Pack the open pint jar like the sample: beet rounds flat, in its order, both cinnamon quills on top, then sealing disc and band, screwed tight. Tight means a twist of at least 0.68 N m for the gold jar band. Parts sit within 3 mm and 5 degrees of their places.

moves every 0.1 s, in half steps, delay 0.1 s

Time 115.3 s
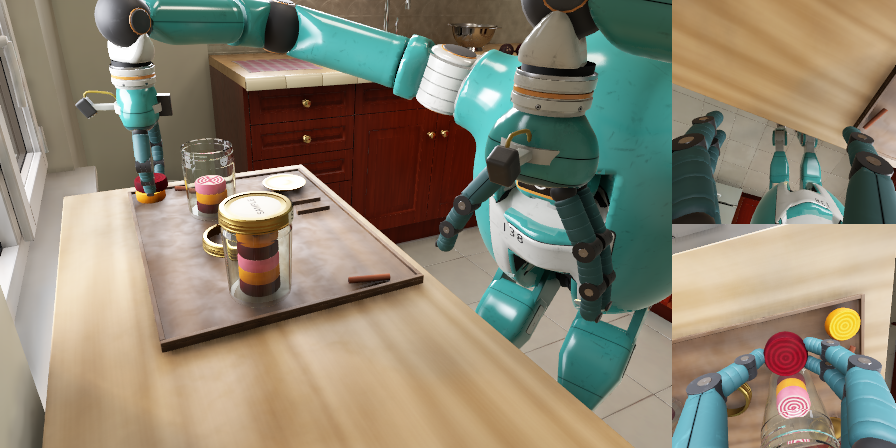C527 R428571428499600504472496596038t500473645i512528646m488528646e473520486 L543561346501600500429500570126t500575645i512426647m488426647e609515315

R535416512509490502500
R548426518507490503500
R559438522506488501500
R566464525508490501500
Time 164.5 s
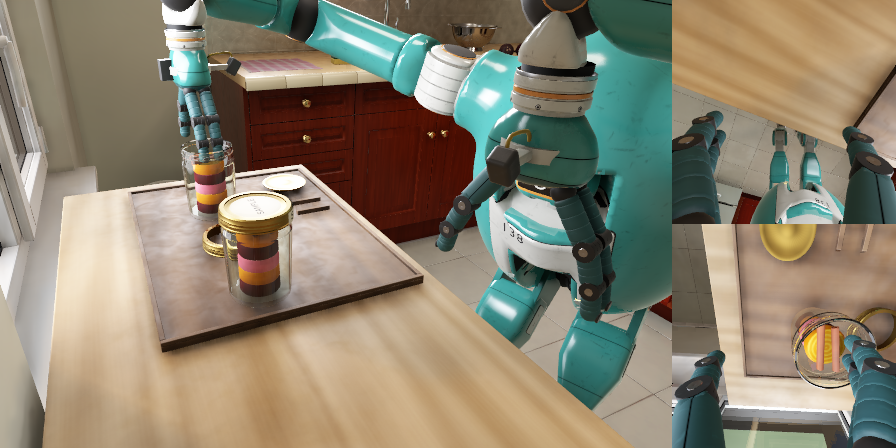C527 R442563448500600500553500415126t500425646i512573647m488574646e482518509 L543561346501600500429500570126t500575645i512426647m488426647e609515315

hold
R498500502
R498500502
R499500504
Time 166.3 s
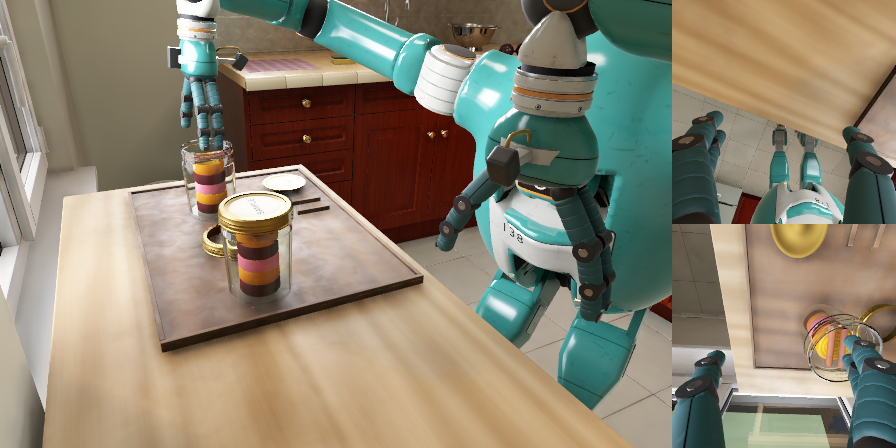C527 R441560452491599495553500415126t500425646i512574647m488574646e487517516 L543561346501600500429500570126t500575645i512426647m488426647e609515315

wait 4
R500504500
R498508500
hold
R500504500
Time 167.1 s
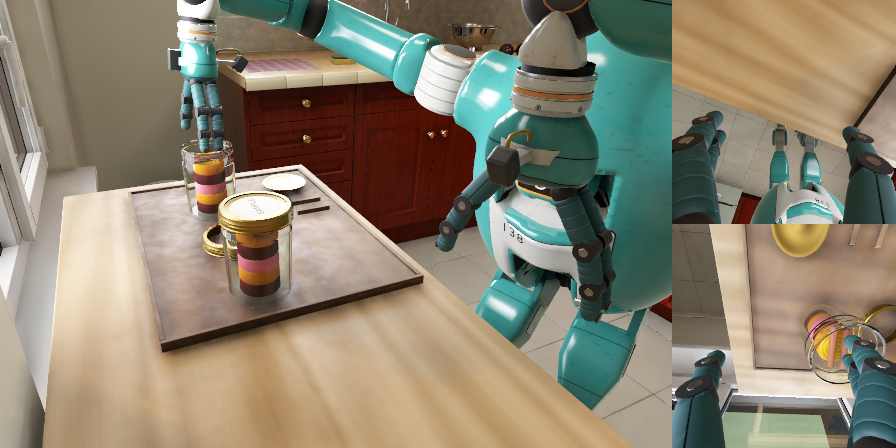C527 R441561452491599495553500415126t500425646i512573647m488574646e487517516 L543561346501600500429500570126t500575645i512426647m488426647e609515315

hold
hold
hold
R502500500
R504500497
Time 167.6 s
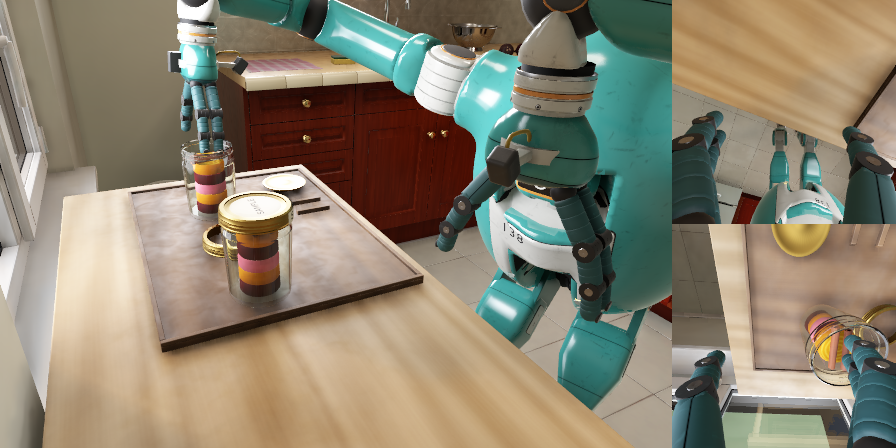C527 R441562452491599495553500415126t500425646i512574647m488574646e487517516 L543561346501600500429500570126t500575645i512426647m488426647e609515315

R504500497i500501500
hold
R502500500
hold
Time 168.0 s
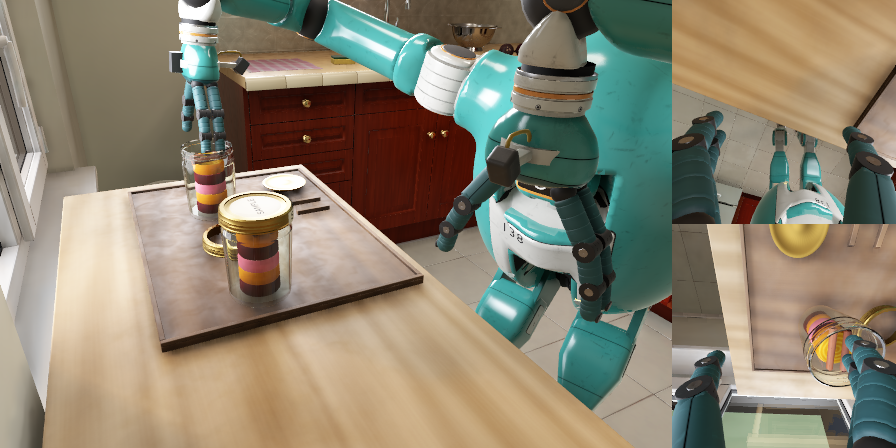C527 R442562452491599495553500415126t500425646i512575646m488574646e487517517 L543561346501600500429500570126t500575645i512426647m488426647e609515315

Ri500499500
hold
hold
hold
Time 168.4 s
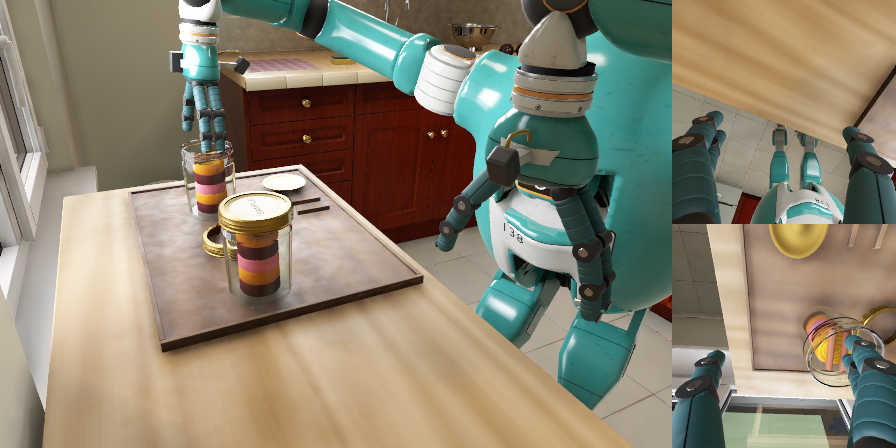C527 R442562452491599495553500415126t500425646i512574647m488574646e488517517 L543561346501600500429500570126t500575645i512426647m488426647e609515315

R502500498
hold
R502500498
hold
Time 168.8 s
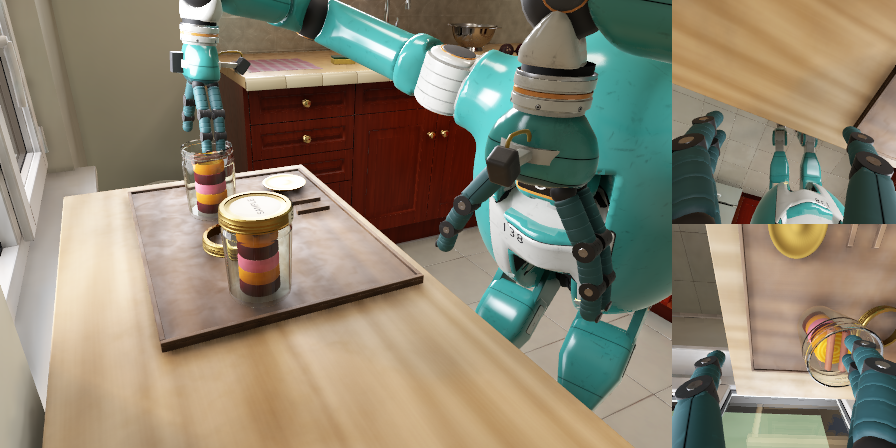C527 R442562452491599495553500415126t500425646i512574646m488574646e487517517 L543561346501600500429500570126t500575645i512426647m488426647e609515315

R502498498
R502496498
R502494498500500498500
R499492496501500496500
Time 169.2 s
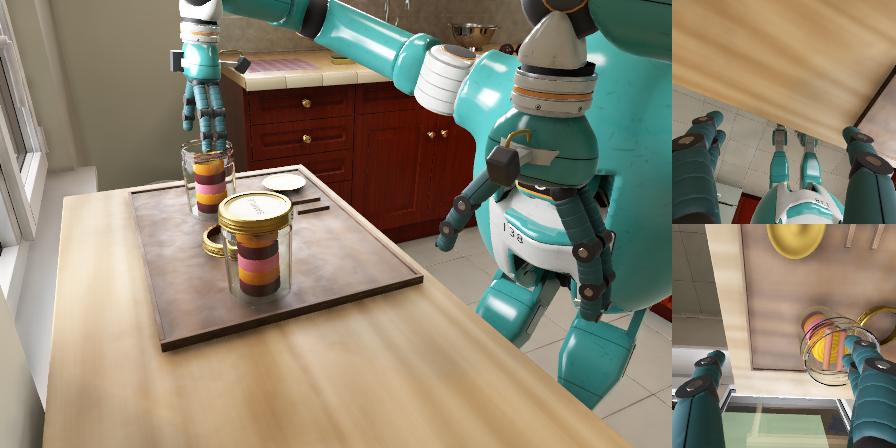C527 R443561451492600495553500415126t500425646i512574646m488574646e487517516 L543561346501600500429500570126t500575645i512426647m488426647e609515315

R496494491505500493500
R495498483506500491500
R495502483506500491500
R498504488505500493500
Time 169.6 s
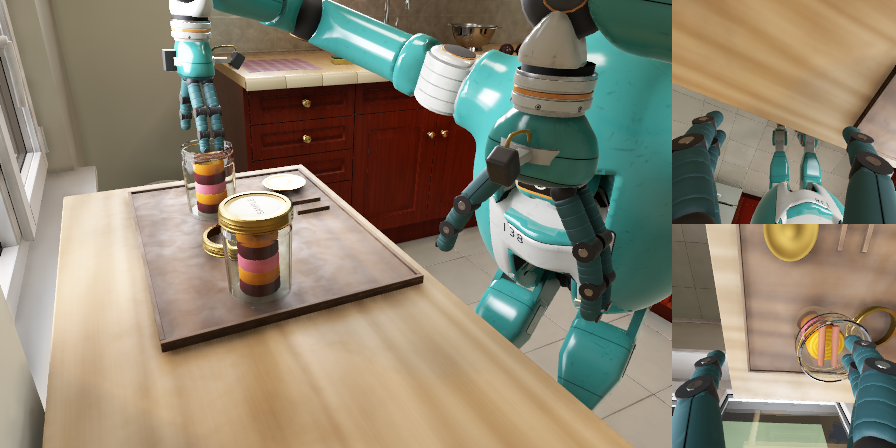C527 R442560449497600498553500415126t500425646i512574646m488574646e484517512 L543561346501600500429500570126t500575645i512426647m488426647e609515315

R499502494503500495500
hold
hold
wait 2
R498506498
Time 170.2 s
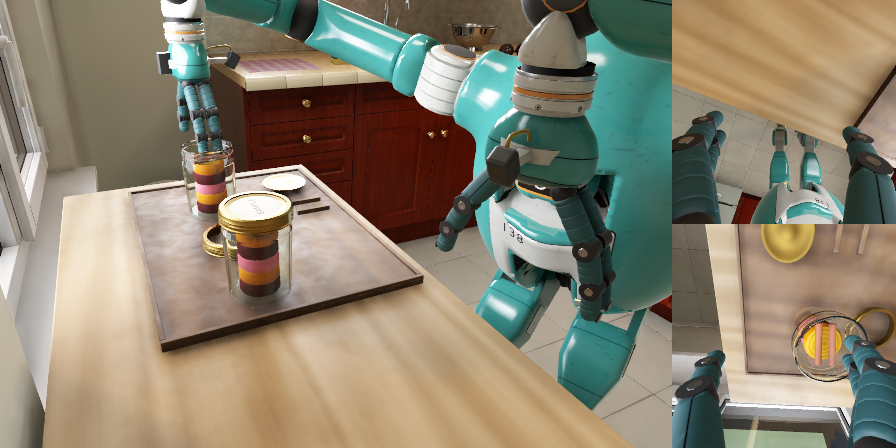C527 R442560448500600500553500415126t500425646i512574646m488574646e482517509 L543561346501600500429500570126t500575645i512426647m488426647e609515315

R495512497
R497514496
R500512498
R500508500
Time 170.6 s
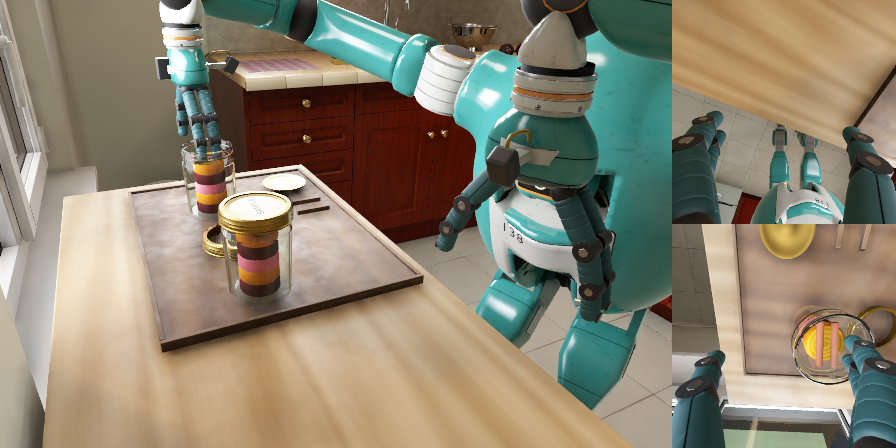C527 R441563447500600500553500415126t500425646i512574646m488574646e482518508 L543561346501600500429500570126t500575645i512426647m488426647e609515315

R500506502
R498504502
hold
R498500502
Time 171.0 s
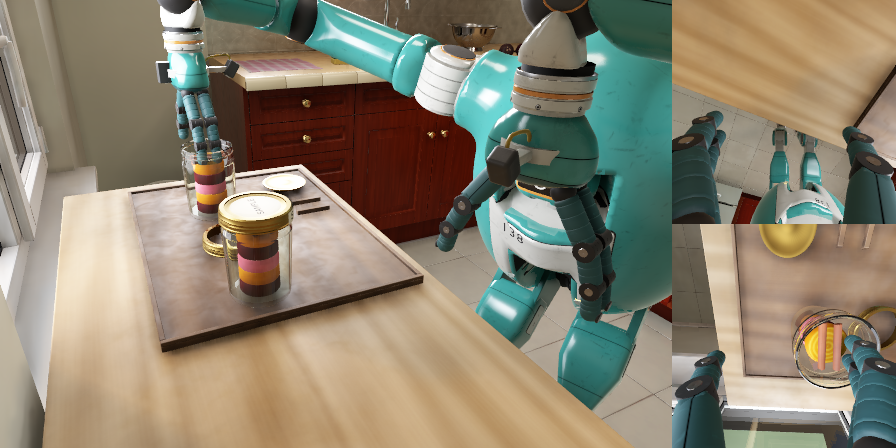C527 R441564447500600500553500415126t500425646i512574646m488574646e482518509 L543561346501600500429500570126t500575645i512426647m488426647e609515315

hold
hold
hold
hold
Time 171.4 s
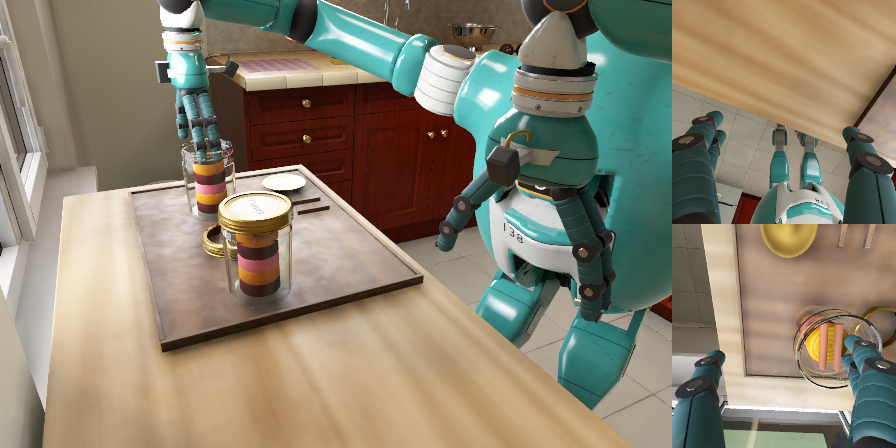C527 R441564448500600500553500415126t500425646i512574646m488574646e482518509 L543561346501600500429500570126t500575645i512426647m488426647e609515315

hold
R500498500
R500494500
R500484500
R500474500t500504500i500497500m500496500
R500466500t500504501i500497501m500497501
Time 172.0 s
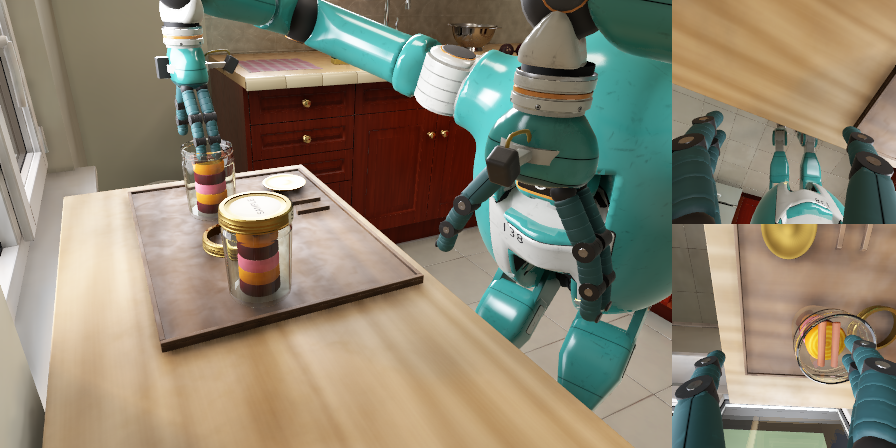C527 R441561448500600500553500415126t500425646i512574646m488574646e482518509 L543561346501600500429500570126t500575645i512426647m488426647e609515315

R498460502t500503500i500497500m500497500
R501458504t500509500i500490500m500491500
R507460505t500511500i500489500m500489500
R526470511t500510499i500489499m500489499
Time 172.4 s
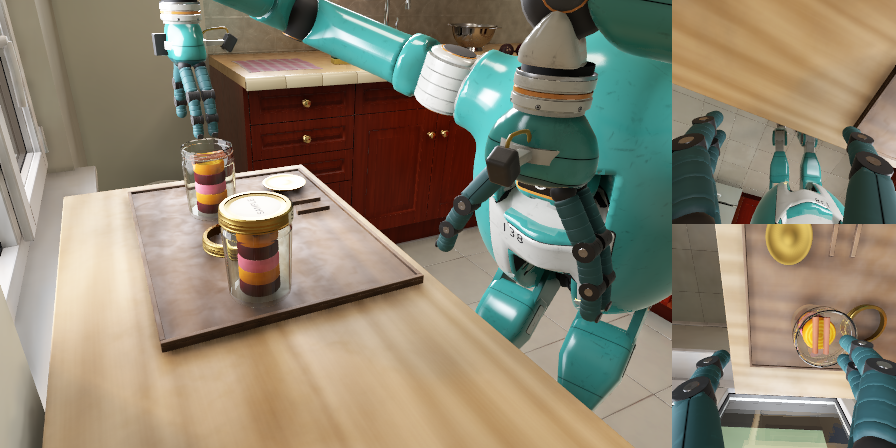C527 R441553448500600500553500415116t500433646i512566647m488566647e482517507 L543561346501600500429500570126t500575645i512426647m488426647e609515315

R549482524t500507499i500490499m500490499
R567508532t500505500i500496500m500496500
R574534535t500505500i500496500m500496500
R574552535t500497500i500497500m500497500e548510564
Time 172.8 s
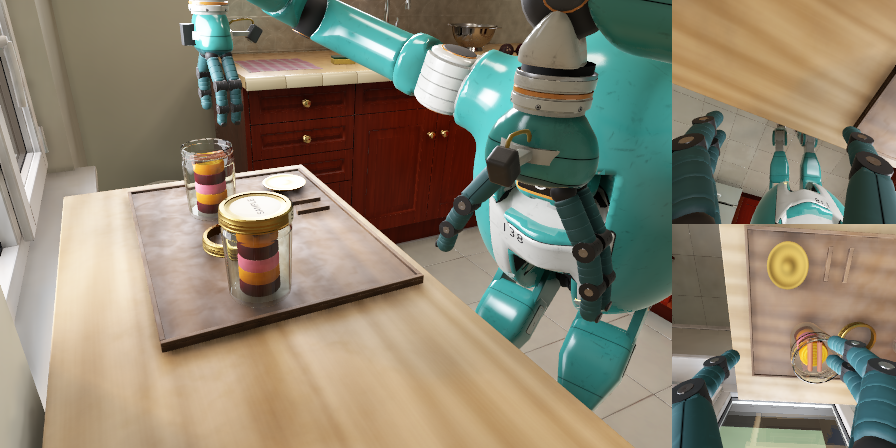C527 R453552454499600500553501415096t500442646i512556647m488556647e486516514 L543561346501600500429500570126t500575645i512426647m488426647e609515315

R569558534t500500501i500493501m500493501e547514558
R567562530t500502500i500499500m500499500
R562564529i500498500m500498500
R553564525i500502499m500502499
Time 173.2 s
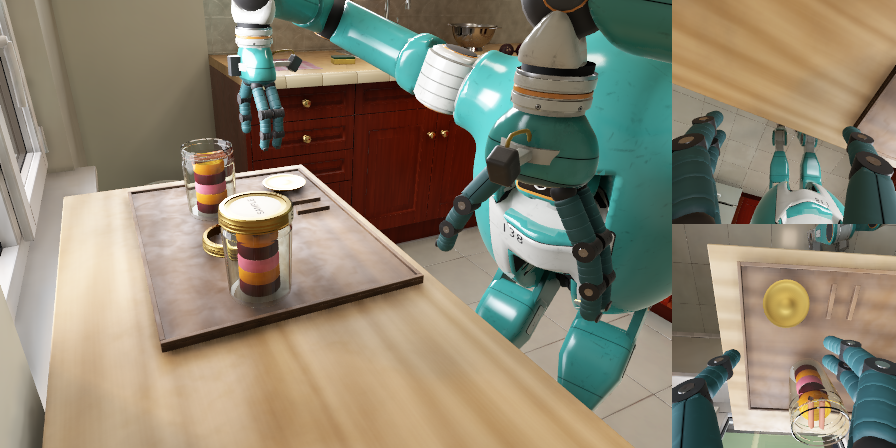C527 R468565461500600500553501415091t500443646i512551647m488552647e497518527 L543561346501600500429500570126t500575645i512426647m488426647e609515315

R542562521i500502500
R527554513m500502500
R514542508
R507528503
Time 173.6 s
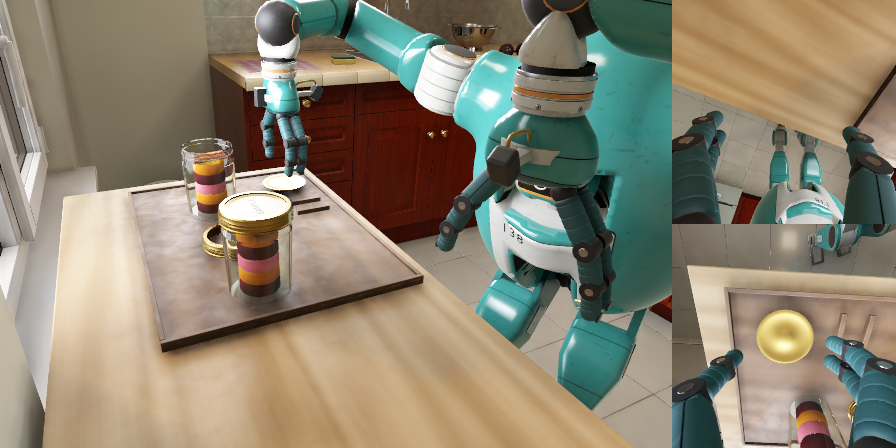C527 R476577465500600500553500415091t500445646i512554647m488553646e505519534 L543561346501600500429500570126t500575645i512426647m488426647e609515315

R502518502
hold
R500502500
hold
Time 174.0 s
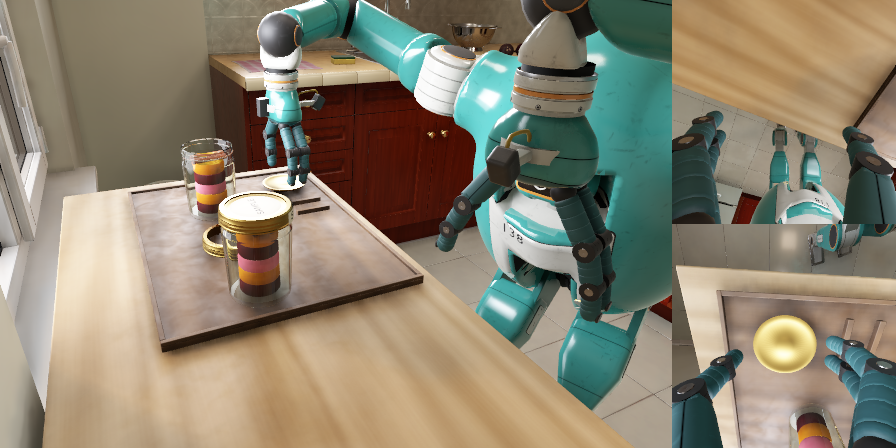C527 R476581466500600500553500415091t500445646i512554647m488554647e505518534 L543561346501600500429500570126t500575645i512426647m488426647e609515315

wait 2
R498508498t500502500m500499500
R498516498
R500522498e496506501
R500524500
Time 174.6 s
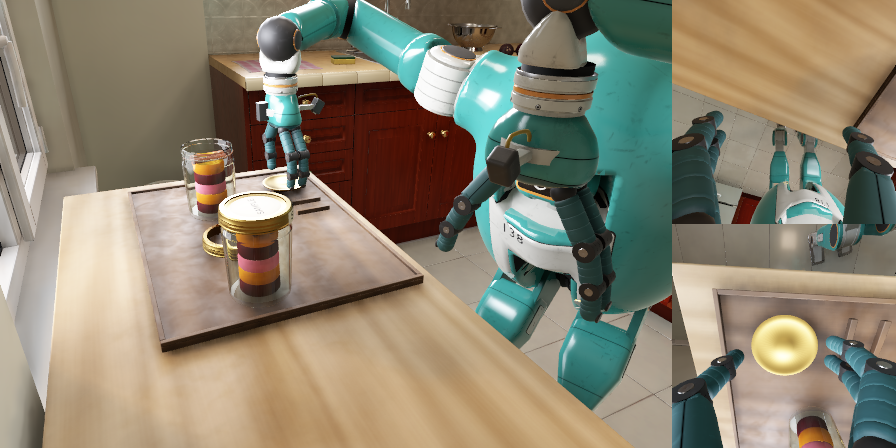C527 R476583465500600500553500415090t500447646i512554647m488553647e505518534 L543561346501600500429500570126t500575645i512426647m488426647e609515315

R500518500t500499500
R500510500t500500499m500499500
Rt500500499
R500502500t500501500i500499500
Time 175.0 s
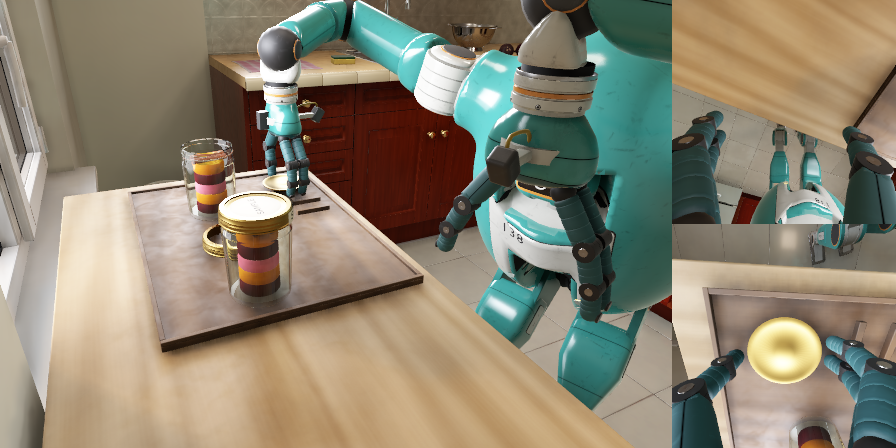C527 R476586465500600500553500415089t500447645i512554647m488553647e504519534 L543561346501600500429500570126t500575645i512426647m488426647e609515315

Rt500503500i500497500m500497500
Rt500504500i500495500m500495500
Rm500495500
Rt500503500i500495500m500495500
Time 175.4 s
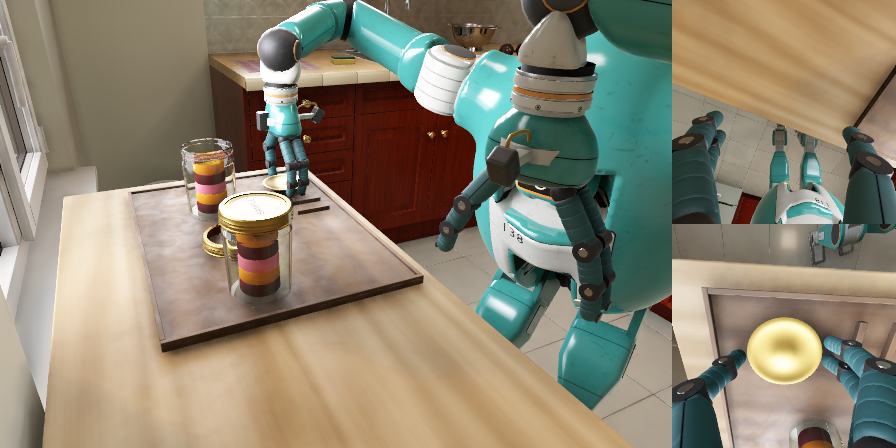C527 R476587465500600500553500415083t500450645i512551647m488550646e504519534 L543561346501600500429500570126t500575645i512426647m488426647e609515315

Ri500495500m500495500
Rt500502500i500495500m500495500
Rt500502500i500495500m500495500
Rt500498500i500495500m500499500
Rt500500501i500499500
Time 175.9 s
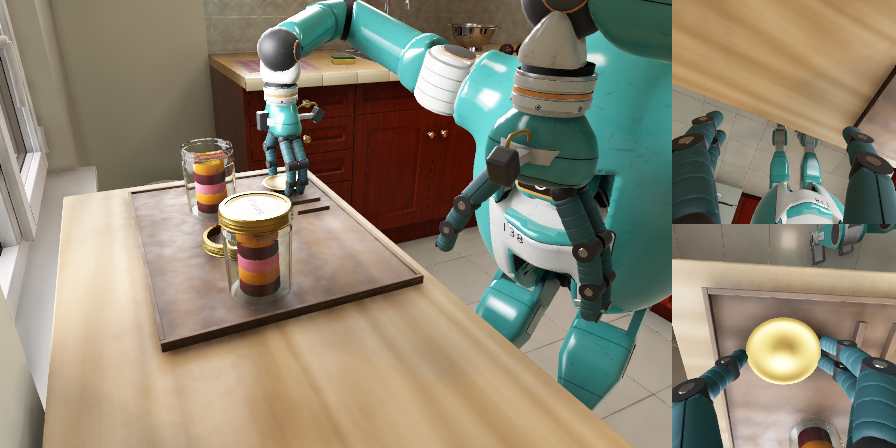C527 R476587465500600500553500415077t500451645i512546647m488545646e504519534 L543561346501600500429500570126t500575645i512426647m488426647e609515315

Ri500501500
Rt500503500i500500499m500498500
Ri500499500
hold
R500496500
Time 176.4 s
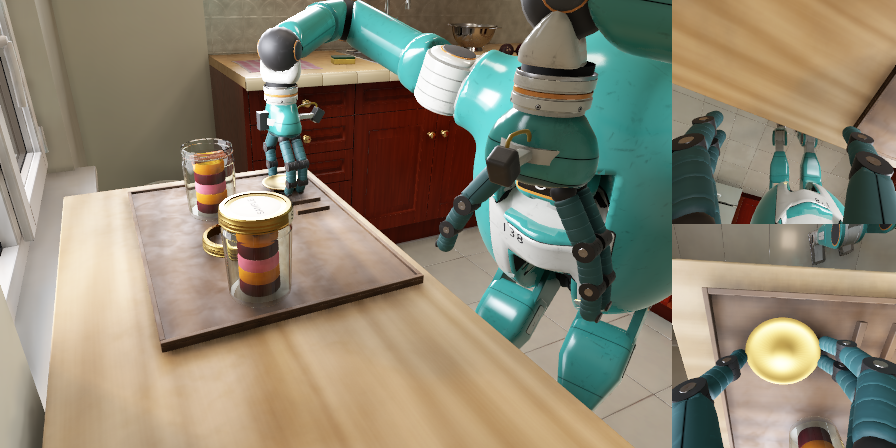C527 R476586465500600500553500415077t500451645i512545646m488544647e504519534 L543561346501600500429500570126t500575645i512426647m488426647e609515315

R500482500
R500464498500498500500
R497444494500496500500
R490428492500496500500
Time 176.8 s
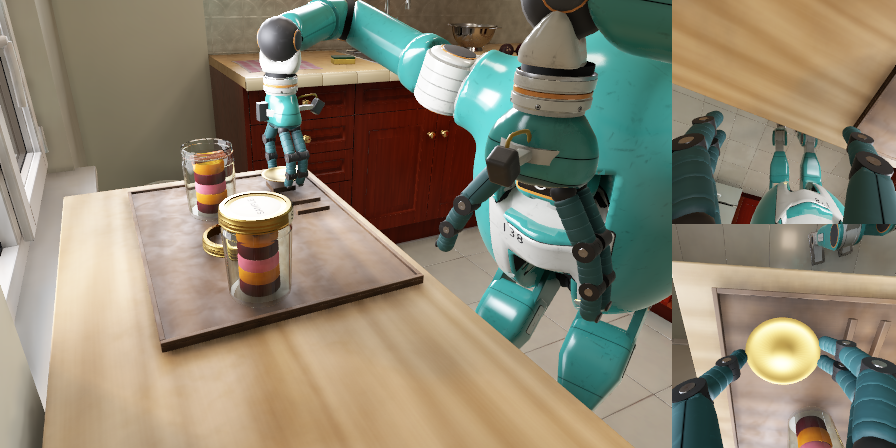C527 R476581465500600500554500416076t500451645i512545647m488544647e505519534 L543561346501600500429500570126t500575645i512426647m488426647e609515315

R480420481500494500500
R470420469500494500500
R460424459500494500500
R453432454500494500500
